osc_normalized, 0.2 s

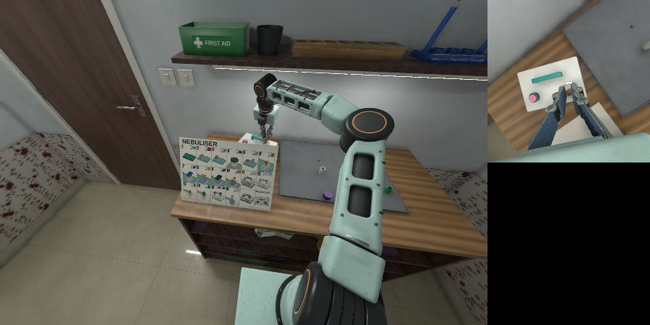R 681 121 190, 26 -9 -96, -38 -93 -1, 14. Base. Camera 0 146 690, 69 9 -72, 13 -99 0

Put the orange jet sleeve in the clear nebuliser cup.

[0.001, -0.005, -0.049, 0.016, -0.012, 0.000, 1.00, 0.000, 0.000, 0.000]
